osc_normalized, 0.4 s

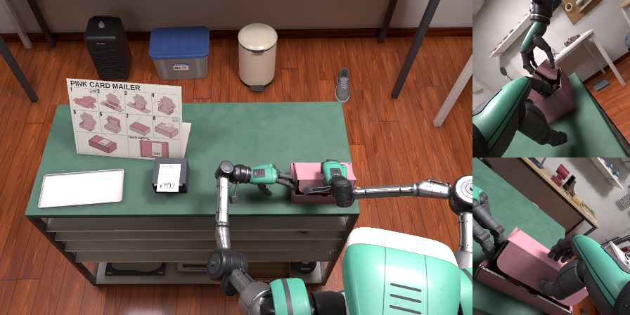R 538 -8 955, 22 -2 -97, 97 -9 22, 48, tips 15 16 124, 21 78 125, 4 80 125, -13 84 121, -27 78 109. L 549 139 892, -3 -55 -83, 5 83 -55, 78, tips 15 -1 124, 24 -94 126, 6 -93 125, -10 -40 66, -22 -39 59. Base. Camera -192 322 2237, 55 -2 -83, -7 -100 -2

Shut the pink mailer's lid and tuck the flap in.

[0.003, 0.002, -0.051, -0.022, -0.266, 0.004, 0.39, 0.000, 0.000, 0.000, 0.001, -0.011, 0.000, 0.000, 0.000, 0.000, 0.000, -0.009, 0.000, 0.000, 0.000, 0.000, 0.000, 0.000, 0.000, 0.000, 0.000, 0.000, -0.31, 0.000, 0.000, 0.000, 0.000, 0.000, 0.000, 0.000, 0.000, 0.000, 0.000, 0.000, 0.000, 0.000, 0.000, 0.000, 0.000, 0.000, 0.000]
